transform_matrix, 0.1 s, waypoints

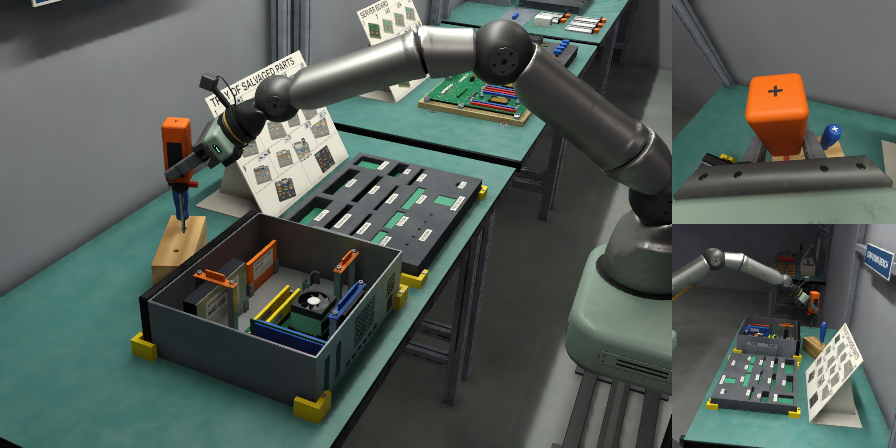R 822 295 247, 75 28 -60, 36 -93 1, 42. Base. Camera 93 1262 800, 35 -80 -49, -91 -42 3
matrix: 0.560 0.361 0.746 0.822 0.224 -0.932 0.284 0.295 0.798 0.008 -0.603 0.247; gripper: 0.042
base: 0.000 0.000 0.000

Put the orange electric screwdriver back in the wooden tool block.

matrix: 0.553 0.376 0.743 0.842 0.225 -0.926 0.302 0.294 0.802 0.000 -0.597 0.229; gripper: 0.032
